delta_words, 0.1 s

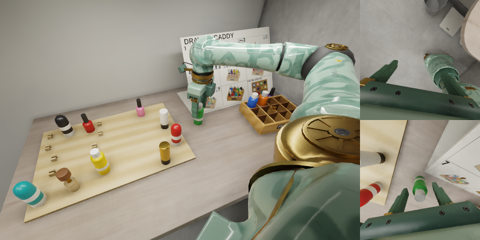R 71 388 489, 1 100 0, 50 0 86, 61. L -398 288 -173, -1 100 0, 75 1 66, 110. Base. Head -52 42. Camera 1285, 0 67 74, 100 0 0

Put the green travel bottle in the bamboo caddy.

R down 5 near 1 tipaway 0 L right 0 B500500500
